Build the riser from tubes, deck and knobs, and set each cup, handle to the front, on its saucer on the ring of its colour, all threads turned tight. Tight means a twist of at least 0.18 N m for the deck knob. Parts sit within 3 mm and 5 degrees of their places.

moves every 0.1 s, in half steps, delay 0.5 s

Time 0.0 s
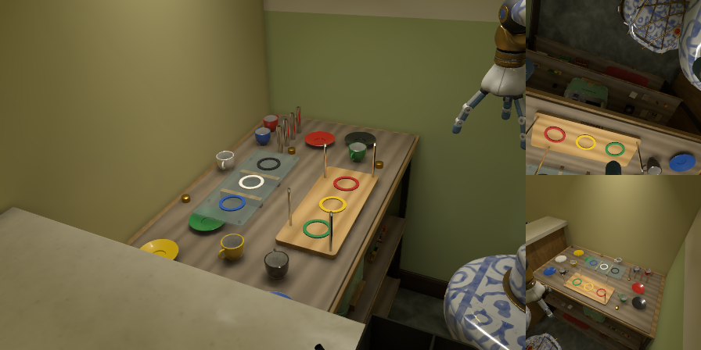C532 R621619483501600500437501422142t500418647i571541647m429541647e627545402

hold
R500494500
R500480500e500482500
R500464500e500464500
R500454500e500456500
R500452500e500458500
R500454500e500458500
R500464500e500458502
R500482500e500468502
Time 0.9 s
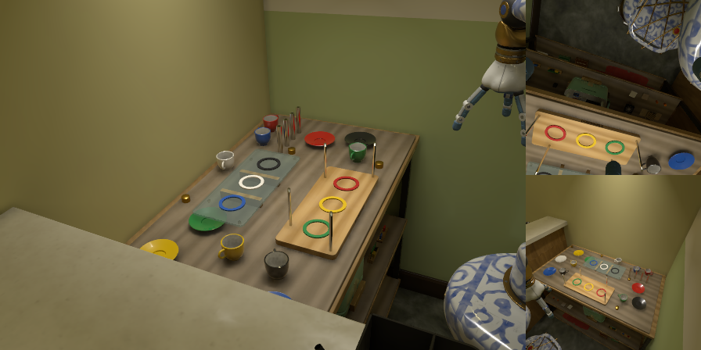C532 R621615483501600500437501422142t500418647i571541647m429541647e628541402

hold
hold
hold
hold
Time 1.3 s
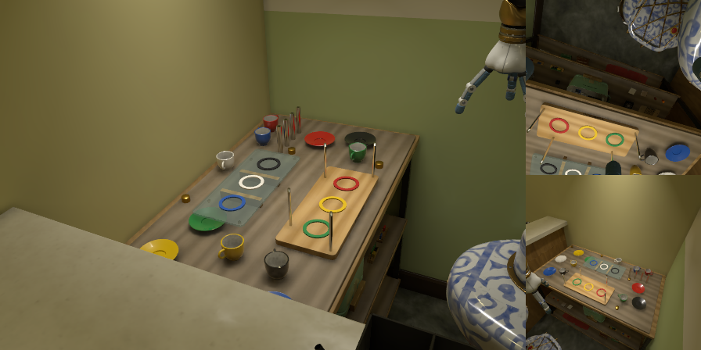C532 R621605483501600500437501422142t500418647i571541647m429541647e628532402

hold
B501497501
B504492502
B509484504
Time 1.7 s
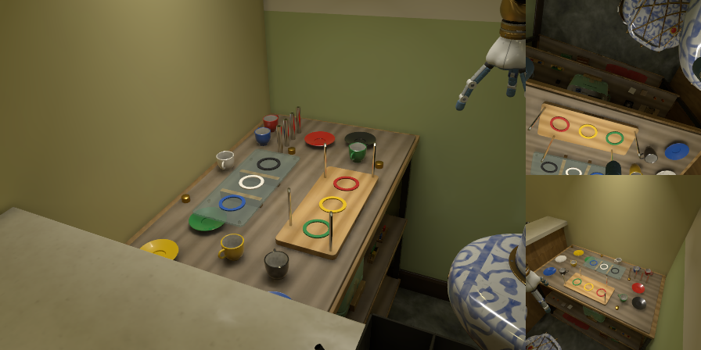C532 R621605483501600500437501422142t500418647i571541647m429541647e628530402

B513476506
B516468508
B519462510
B523456512
B526451513
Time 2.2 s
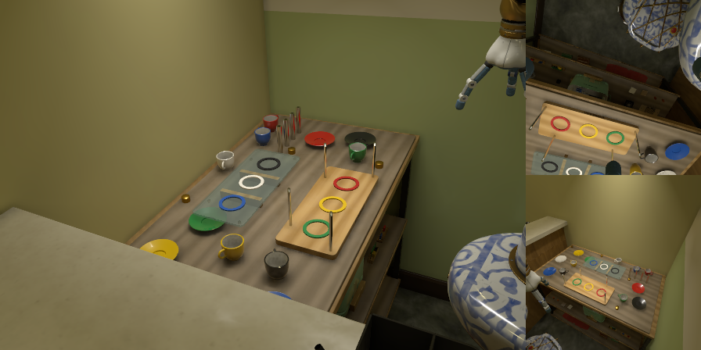C532 R621605485501600500437501422142t500418647i571541647m429541647e628530406

B528446514
B530443515
B531441515
B532439516
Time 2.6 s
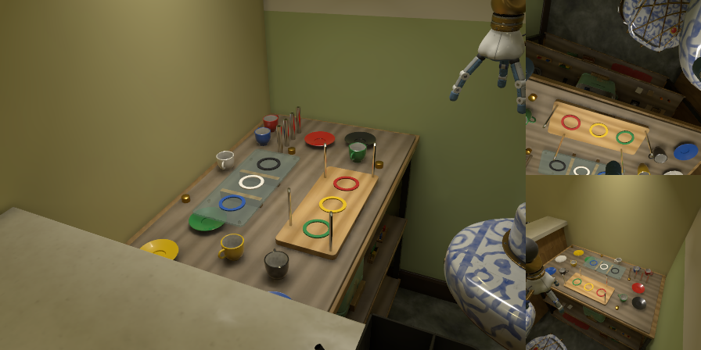C532 R622605501501600500440501420142t500418647i571541647m429541647e632530424

B532438516
B532439516
B531440516
B530442515
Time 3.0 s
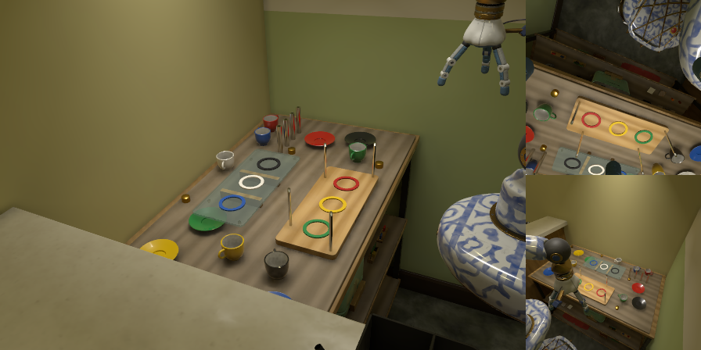C532 R622605527501600500443501418142t500418647i571541647m429541647e636530451

B529446514
B526450513
B523455512
B520461510
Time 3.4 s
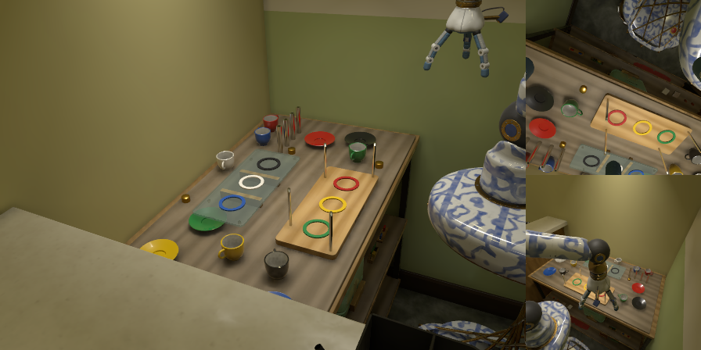C532 R622605556501600500447500415142t500418647i571541647m429541647e639530481

B517468508
B513475507
B509482505
B505489503
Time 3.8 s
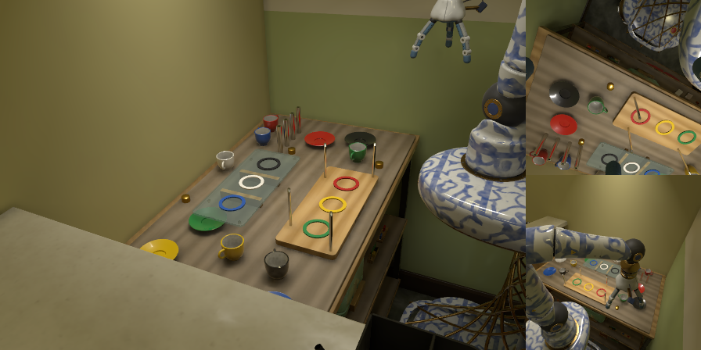C532 R620605581501600500451500413142t500418647i571541647m429541647e640530505

hold
R500498498
hold
hold
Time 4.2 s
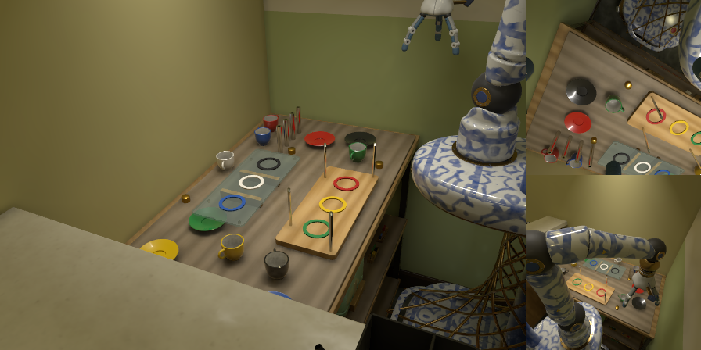C532 R619605595501600500453500412142t500418647i571541647m429541647e641530518

R486506504t500502500i499499500m501499500
R470512504500498500500t500507500i494497500m506497500
R450522506500494500500t500512500i490494500m510494500
R434530510500490500500t500511500i490495500m510495500
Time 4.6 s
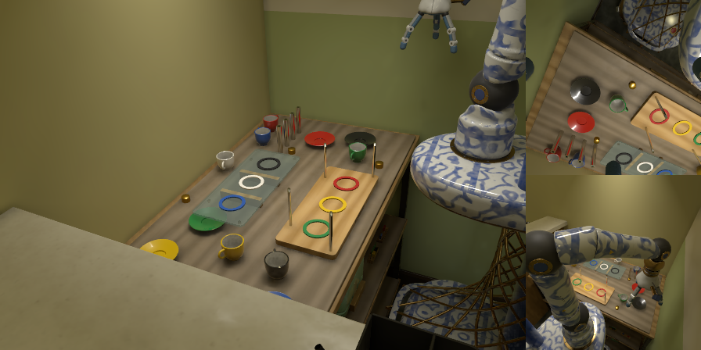C532 R619605596501600500453501412142t500418647i571541647m429541647e641530519

R426534511500484500500t500509500i491495500m509495500
R422536511500480502500t500506500i491495500m509495500
R420536511500480502500t500505500i491494500m509494500
R418536511500480502500t500505500i491495500m509495500
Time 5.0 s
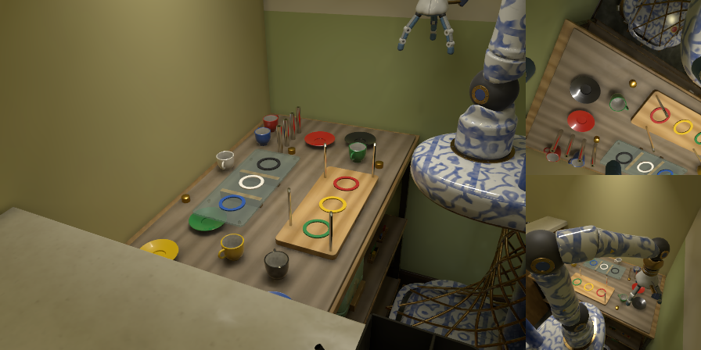C532 R614607597501600500454501411139t500423647i567539647m433539647e639530522

R418538509500480502500t500506500i491495500m509495500
R420538511502478502500t500507500i491495500m509495500
R420538511502478502500t500508500i490494500m510494500
R420536511500478502500t500508500i490494500m510494500
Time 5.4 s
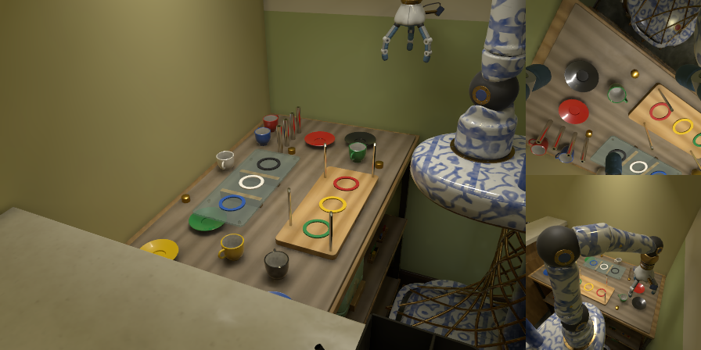C532 R598614600501600500466500406113t500434647i555532647m445532647e632530531

R420538511500478502500t500508500i490494500m510494500
R420538511502480502500t500508500i490494500m510494500
R420538511502480502500t500508500i489494500m511494500
R420538511500478502500t500511500i489493500m511493500
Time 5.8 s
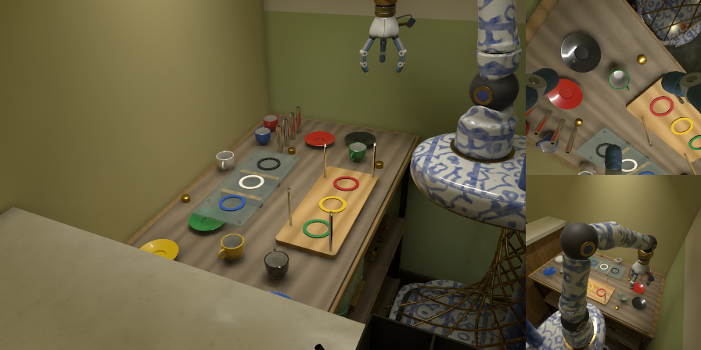C532 R580623602501600500481500402092t500442647i545526647m455526647e622533541

R420538511500478502500t500512500i493496500m507496500
R422540513502480502500t500512499i495497499m505497499
R422540511502478502500t500513499i496498499m504498499
R420540511500478502500t500503499i495497498m505497498
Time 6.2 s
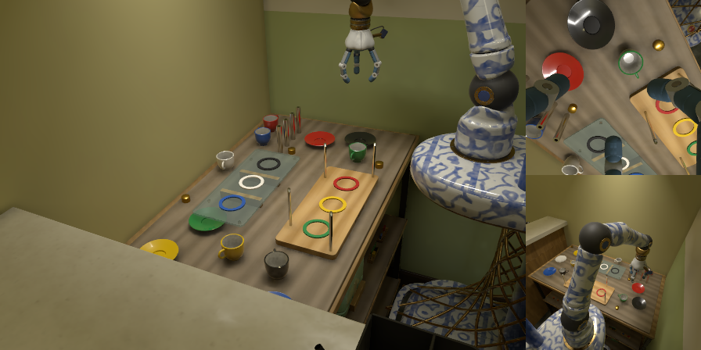C532 R562631605501600500497500400068t500451647i534519647m466519647e610538550

R420540513500478502500t500511496i483490493m517490493
R422540513502478502500t500503500i499500500m501500500
R422540513502480502500i503502502m497502502
R422542511500480502500t500500502
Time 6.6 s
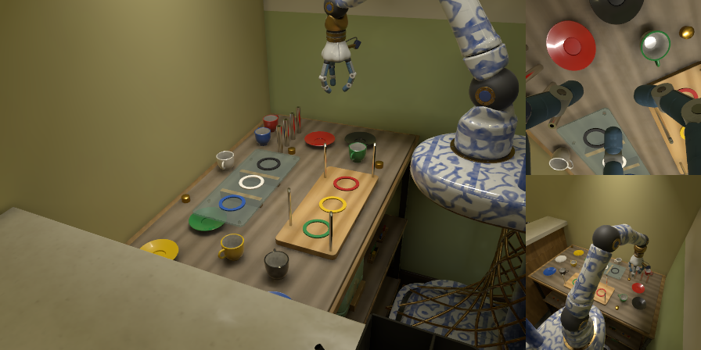C532 R545640607501600500513500401046t500465647i525514647m475514647e598546558

R422544511500478502500t500505498i494496497m506496497
R424544513502480502500t500501500i501501500m498501500
R430542512502484502500t500500501
R438540512502488502500i505503502m495503502
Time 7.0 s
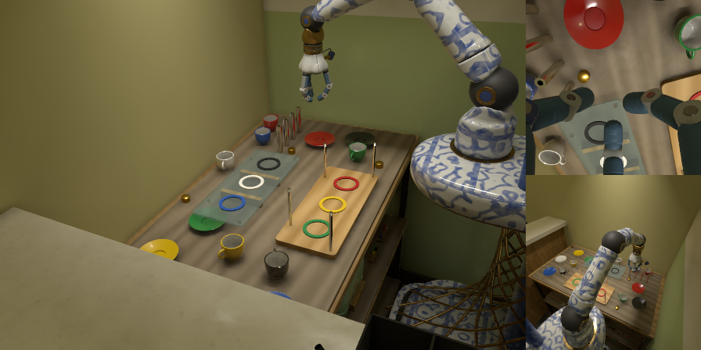C532 R528649610501600500529500404026t500474645i516509644m484509644e586559565

R456534510
R474526506500496502500
R488512504
hold
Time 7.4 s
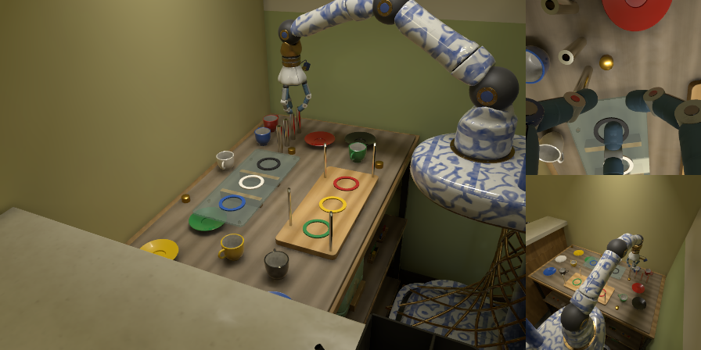C532 R511658612501600500543499410028t500475645i518511645m482511645e575577569

R500500500
hold
R502502500
R500514502502500500500
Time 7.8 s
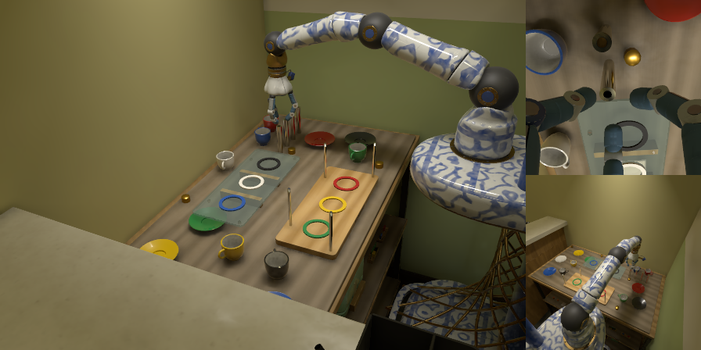C532 R503665613500600499547499412035t500474647i522513646m478513646e570588571

R498530504
R496544502
R498548502t500503500i498499500m502499500
R500540502t500509500i493496500m507496500
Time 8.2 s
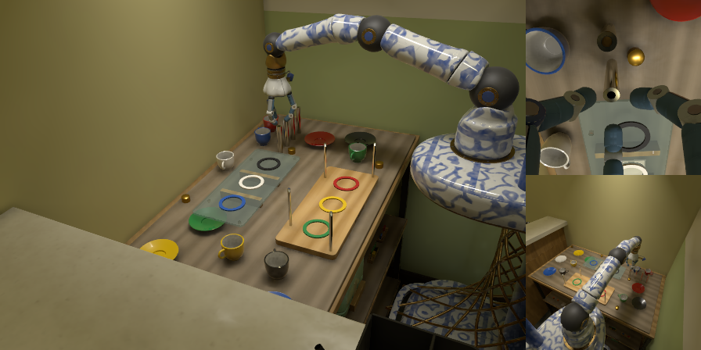C532 R502665614500600500547500412035t500474647i522513646m478513646e570588571

R500528500t500512500i490494500m510494500
R500514500t500512500i490494500m510494500
Rt500503499i497498499m503498499
Rt500509495i490494494m511494494
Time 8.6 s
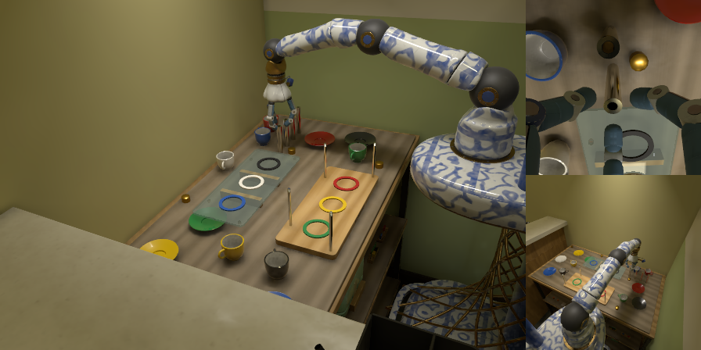C532 R502673614500600500547500412035t500474647i522513646m478513646e568592571

Rt500515492i481489488m518490488
Rt500519490i477487485m523487485
Ri477487485m521488486
R500496500
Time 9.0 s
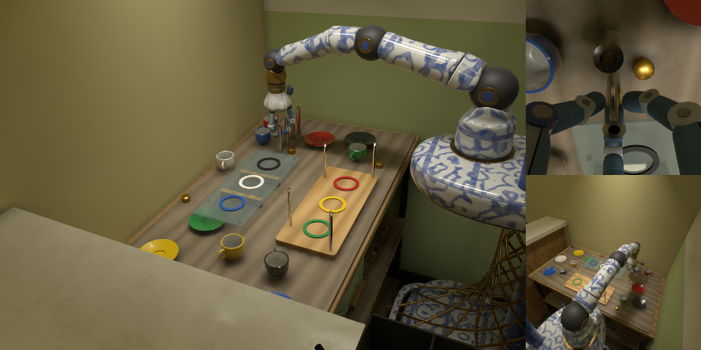C532 R502678614500600501548500412015t500486647i514508647m486508647e568594571

R500478500t500516491
R502454500i478486485
R502434498
R504422496
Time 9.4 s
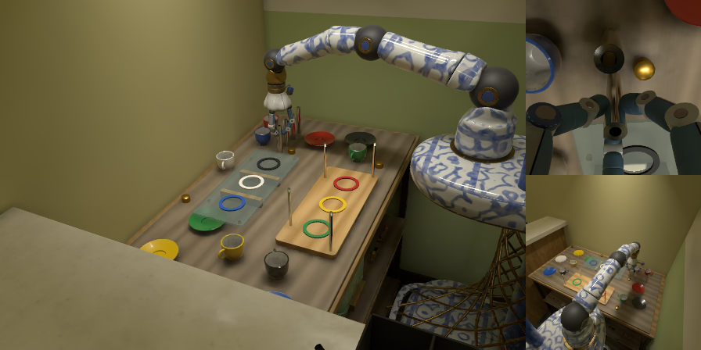C532 R502678614500600501548501412011t500488646i513508646m488506645e568594572

R518426486
R536436472
R558444456m521490487
R572450445
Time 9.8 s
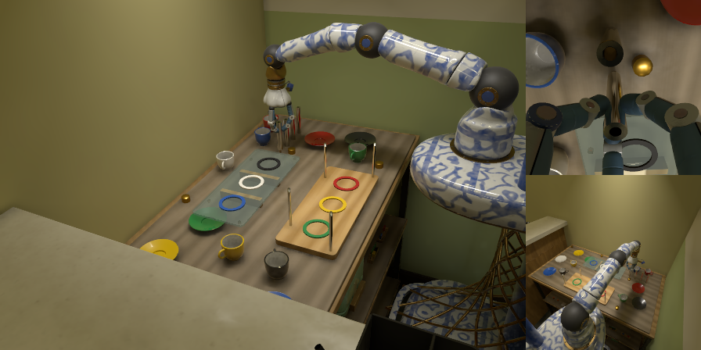C532 R502671614500600501547501412011t500488646i512508646m488506645e569590571

R580454437e562394450
R582458435
R584462433
R584466435
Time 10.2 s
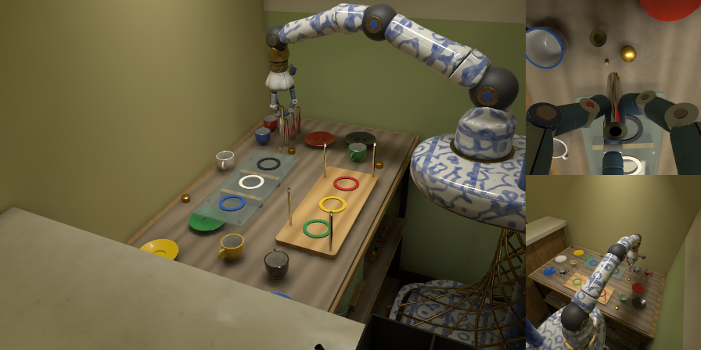C532 R507656610499600501547501412011t500488646i513508646m488506645e577571567

R584468435
R582468433
R582470431
R582472431
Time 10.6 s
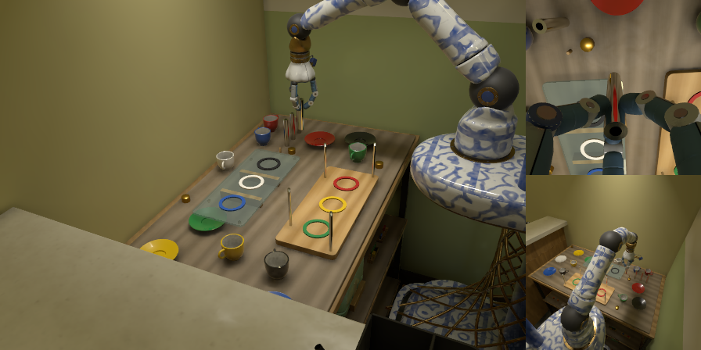C532 R525647596499600501547502412011t500488646i513507646m489507645e591550556

R582474431
R582476431
R578480431
R572486435
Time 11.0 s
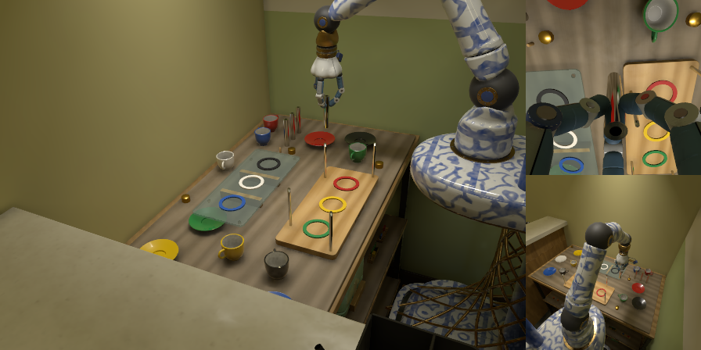C532 R543640582499600501547502412011t500488646i513507646m489507645e608537544

R554498450
R534506468
R514506486
hold
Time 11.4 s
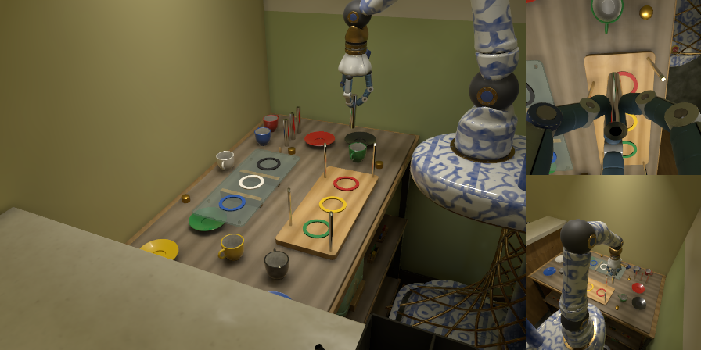C532 R561635566499600501547502412011t500488646i513507646m489507645e625531530

hold
hold
R498516500502500498500
R496530500502500496500i477486484m521491487
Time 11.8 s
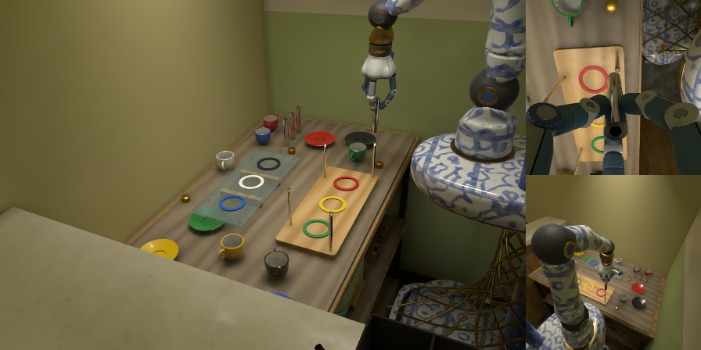C532 R571635557499600501548501412011t500488646i513507646m489507645e633530523

R496532500
R498526500
R500520500502500500500
R500514500
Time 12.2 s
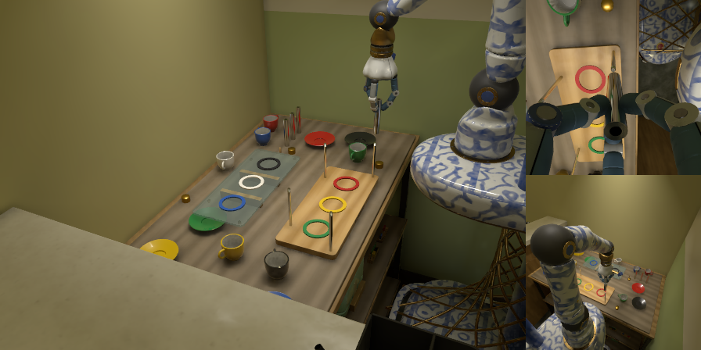C532 R571635557500600500547501412011t500488646i513507646m489507645e632530524

R500512500
R500512500
R500508500
hold
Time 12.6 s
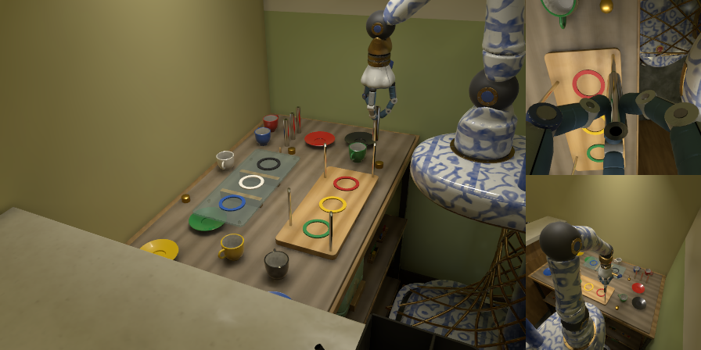C532 R571642557502600501547500412011t500488645i513507646m489507645e628530527

hold
R500514500
R500532500
R500552500
